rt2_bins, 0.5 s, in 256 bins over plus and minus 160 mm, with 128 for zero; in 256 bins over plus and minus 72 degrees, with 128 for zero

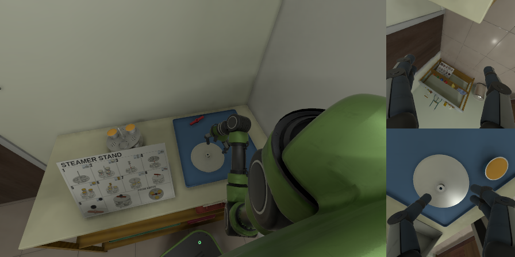R 419 -396 116, 0 0 -100, -89 -46 0, 75, tips 0 -47 145, 12 45 147, -12 45 147. L 531 583 149, 50 30 -81, -87 19 -46, 126, tips 0 75 145, 12 -74 147, -12 -74 147. Base. Head -33 51. Camera 97 -41 849, 52 -34 -78, -54 -84 0

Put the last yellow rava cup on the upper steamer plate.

0 73 79 104 128 128 128 104 128 128 128 128 128 128 128 128 128 128 128 128 128 128 128 0 128 128 128 128 128 128 128 128 128 128 128 128 128 128
